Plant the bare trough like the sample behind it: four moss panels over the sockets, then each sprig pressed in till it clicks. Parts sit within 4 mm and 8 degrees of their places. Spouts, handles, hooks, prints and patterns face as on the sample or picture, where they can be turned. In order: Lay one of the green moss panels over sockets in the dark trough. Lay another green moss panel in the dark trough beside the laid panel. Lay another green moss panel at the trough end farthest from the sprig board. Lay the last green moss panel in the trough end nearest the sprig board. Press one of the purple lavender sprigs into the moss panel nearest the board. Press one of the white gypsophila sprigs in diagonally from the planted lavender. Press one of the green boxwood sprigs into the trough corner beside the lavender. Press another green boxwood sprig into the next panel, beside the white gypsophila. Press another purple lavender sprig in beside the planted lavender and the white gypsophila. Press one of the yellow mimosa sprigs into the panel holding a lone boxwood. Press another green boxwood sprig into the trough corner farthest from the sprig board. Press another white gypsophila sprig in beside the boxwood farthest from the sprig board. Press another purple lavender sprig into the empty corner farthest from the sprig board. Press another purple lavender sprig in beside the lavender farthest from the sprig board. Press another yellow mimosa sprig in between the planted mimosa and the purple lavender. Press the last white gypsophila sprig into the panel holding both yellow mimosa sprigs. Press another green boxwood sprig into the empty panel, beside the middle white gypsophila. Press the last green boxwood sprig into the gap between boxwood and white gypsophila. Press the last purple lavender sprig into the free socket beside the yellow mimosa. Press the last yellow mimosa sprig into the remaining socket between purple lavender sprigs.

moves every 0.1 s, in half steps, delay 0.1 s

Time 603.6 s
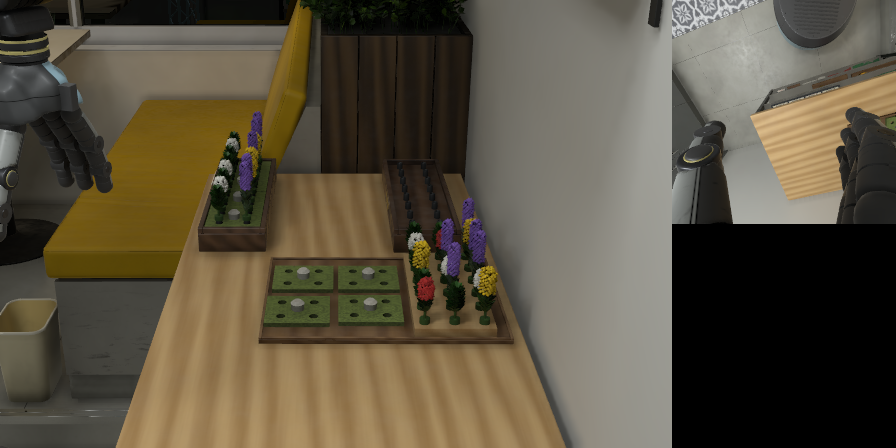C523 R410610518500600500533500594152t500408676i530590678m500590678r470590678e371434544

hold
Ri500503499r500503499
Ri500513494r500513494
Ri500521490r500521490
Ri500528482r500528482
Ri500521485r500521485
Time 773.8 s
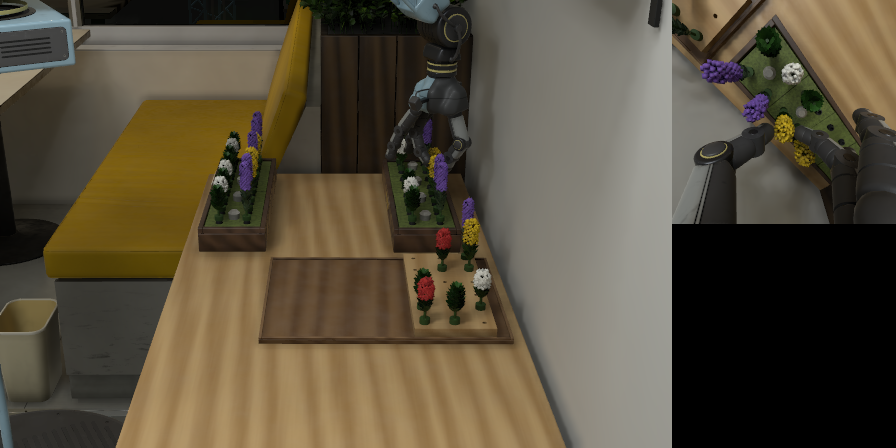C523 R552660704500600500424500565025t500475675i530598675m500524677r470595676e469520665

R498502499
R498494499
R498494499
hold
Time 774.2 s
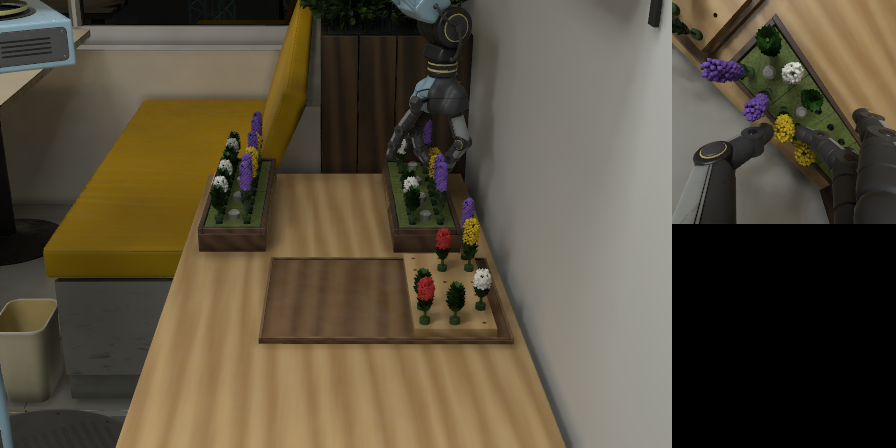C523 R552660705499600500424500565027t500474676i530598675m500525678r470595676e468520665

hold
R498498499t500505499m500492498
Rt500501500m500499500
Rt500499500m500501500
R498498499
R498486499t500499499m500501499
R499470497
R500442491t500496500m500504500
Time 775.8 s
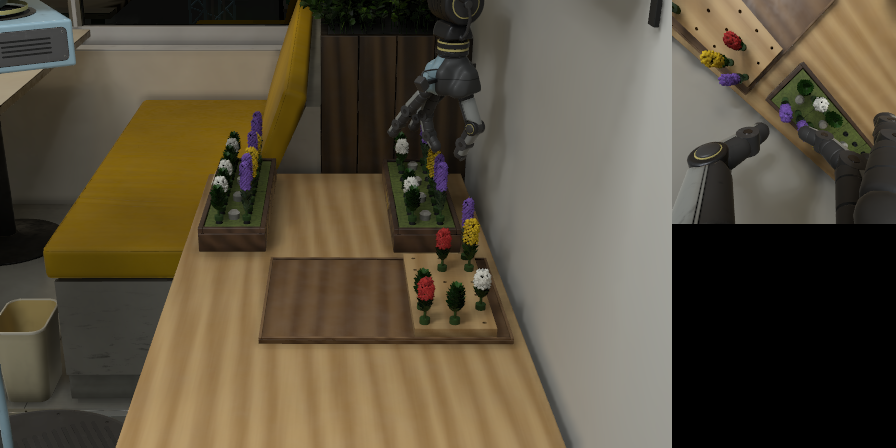C523 R555645674500600500432500573039t500468676i530621660m500530678r470621660e465507646

R514516383500512500500
R514516383500512500500i500501499
R512516382500512500500i500505496
R512516382500514500500i500505496
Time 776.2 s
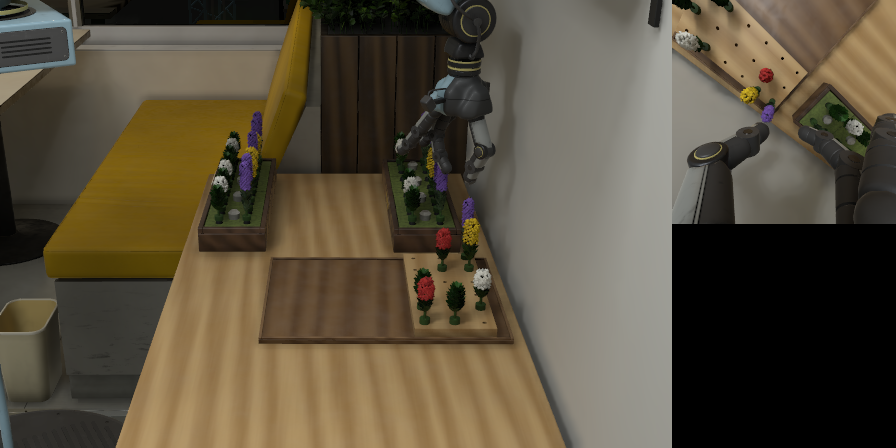C523 R557648651500600500439500579039t500468676i530621661m500530678r470624657e465511633

R512516382500514500500i500503497
R512518382500514500500
R512518382498512499500
R513522385498512499500i500503497
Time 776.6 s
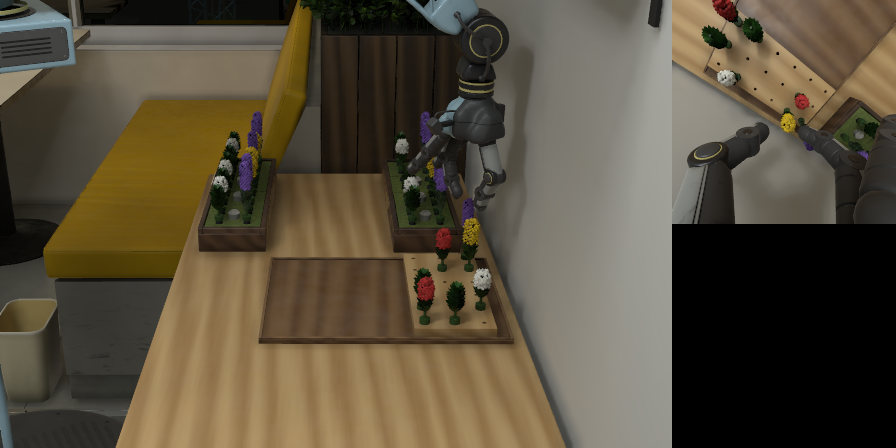C523 R560651630499600501446499584039t500468676i530623659m500530678r470624657e464516625

R512532390498512499500
R511546400500512500500
R510556418500508500500
R505552447498506499500
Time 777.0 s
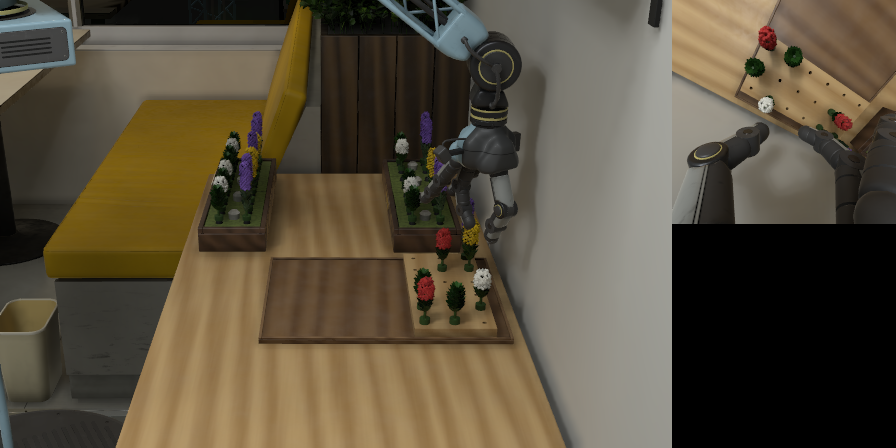C523 R562659606499600501453499588039t500468676i530622659m500530678r470624657e465530613

R502538476
R500520496
hold
R500500500500500500500
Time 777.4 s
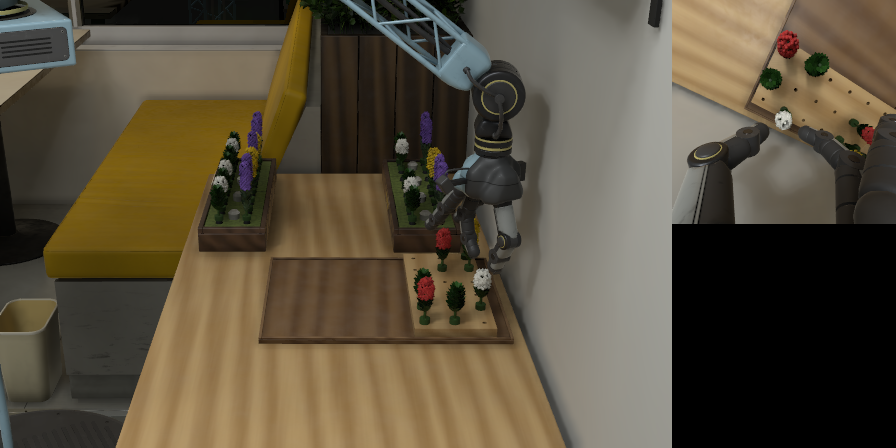C523 R563665601500600500455500589039t500468676i530622659m500530678r470624657e465535612

hold
hold
R499500502
hold
hold
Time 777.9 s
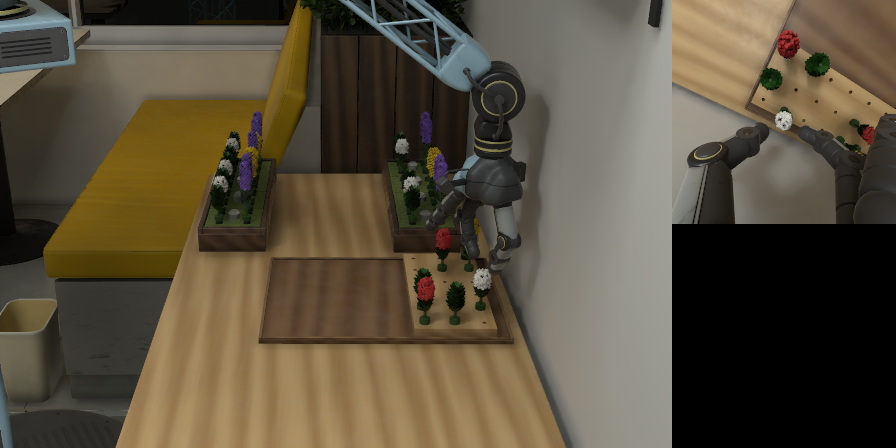C523 R563665601500600500455500589039t500468676i530622659m500530678r470624657e465535612

hold
R499512502
R501524503
R499538502
R502538501
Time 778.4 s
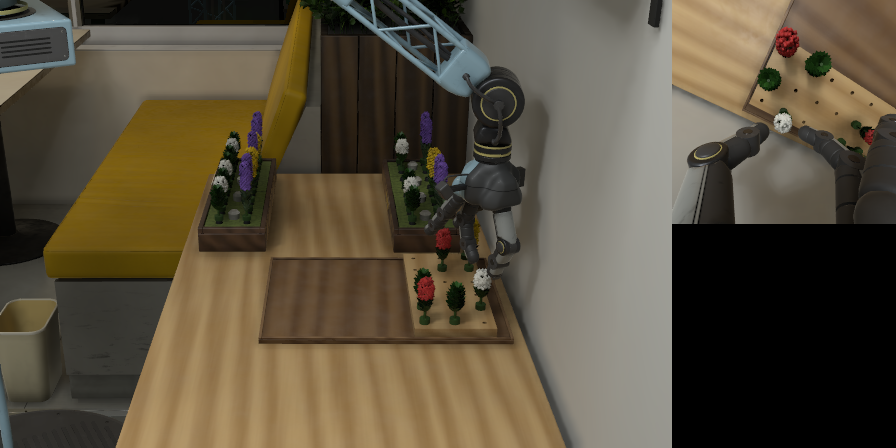C523 R563670601499600500455500589039t500468676i530622659m500530678r470624657e466539613

R500532500
R499522502t500502500i500502498m500499500
R500512500t500506500m500495500
R500506500
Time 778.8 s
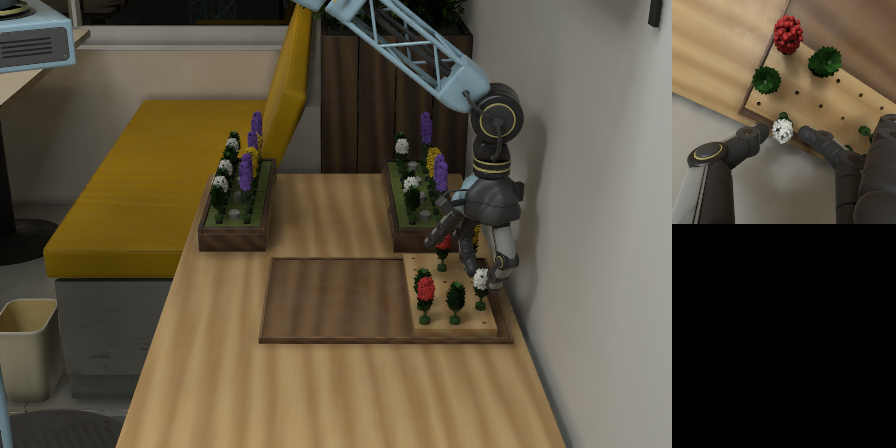C523 R563675601499600500455500589036t500469676i530622660m500529678r470624657e466543613

Rt500506500i500503497m500495500
Rt500501500m500499500
Rt500504498i500503498m500494498r500498501
R499498502t500507497i500499501m500488496r500494505
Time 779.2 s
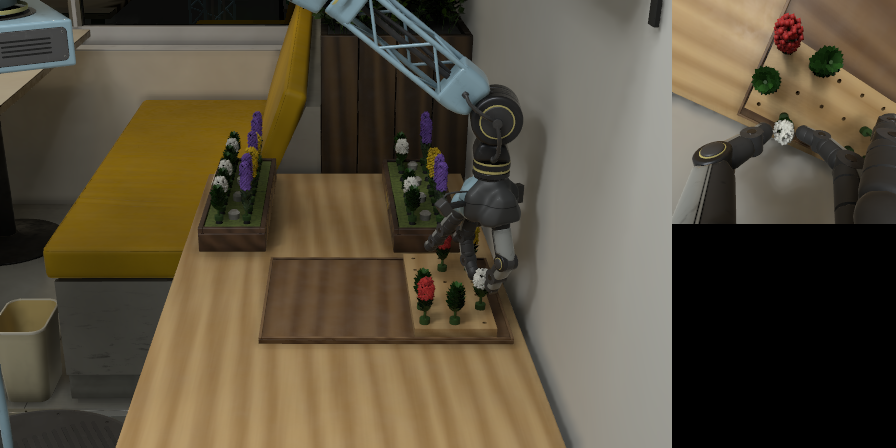C523 R563675601500600500455500589031t500472676i530621660m500527678r470624657e466543613

R499488502t500510497i500494504m500485495r500493506
R499470502i500492506r500492506
R499440506500502500500i500492506m500486496r500492506
R497416514500504500500i500492505r500492506
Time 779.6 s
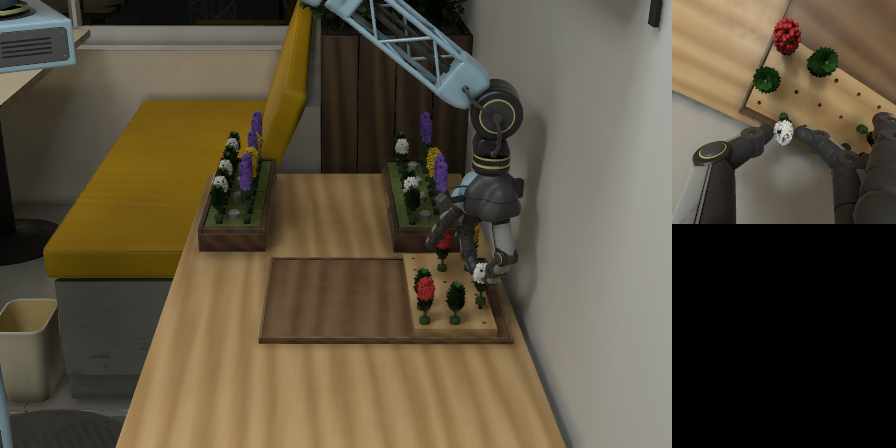C523 R563670602500600500455500589026t500475675i530615665m500524677r470615665e466538613

R492404534500512500500t500508498i500492505r500492505
R486408557500518500500i500492505r500492505
R482422580499526502500i500492505r500492505
R479438594501530503500t500509497i500492505m500487496r500492505
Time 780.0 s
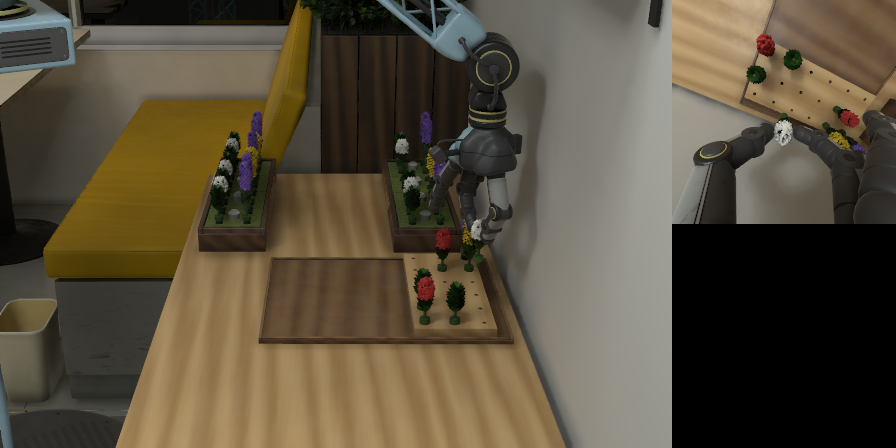C523 R560652611500600499466501594024t500475675i530605671m500523677r470606671e463519618

R477456604501534503500i500492504r500492505
R476468606500534500500
R476474611500534500500i500495502
R475476612500536500500i500496502r500499500
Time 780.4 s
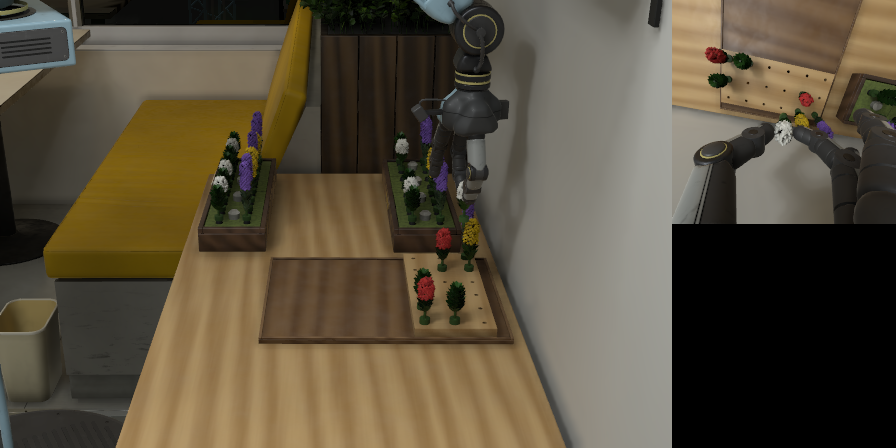C523 R556645630500600500486500599024t500476675i530598675m500522677r470599675e463509627

R476476611501536503500
R474478610501536503500
R474478610501536503500r500498501
R475478612500534500500
